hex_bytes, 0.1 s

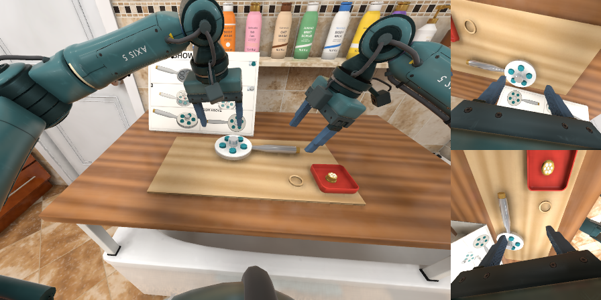R 190 220 349, -31 94 15, 14 20 -97, 80. L -10 198 376, 13 96 25, -99 10 14, 80. Base. Camera 354, 0 61 79, 100 0 0

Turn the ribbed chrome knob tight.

done
